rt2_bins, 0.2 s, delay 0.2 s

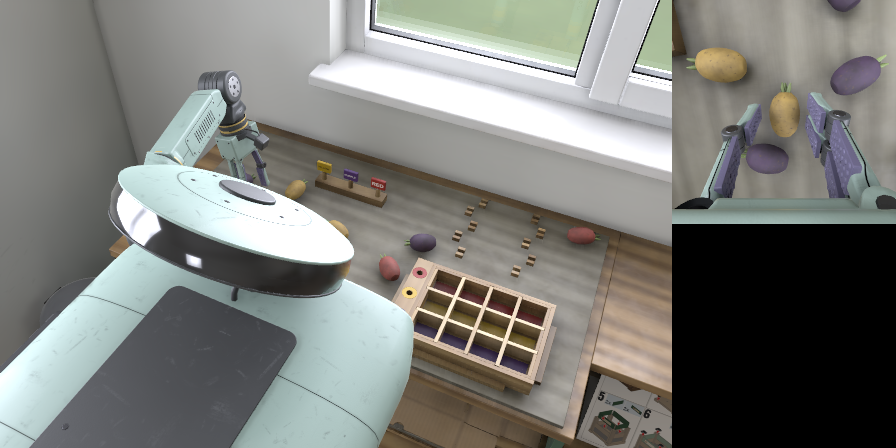R 668 356 69, -4 -27 -96, -99 14 0, 50. Base. Camera -219 -288 1014, 64 31 -70, 44 -90 0

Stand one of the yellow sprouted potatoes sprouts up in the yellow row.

0 128 123 128 157 125 131 150 128 128 128
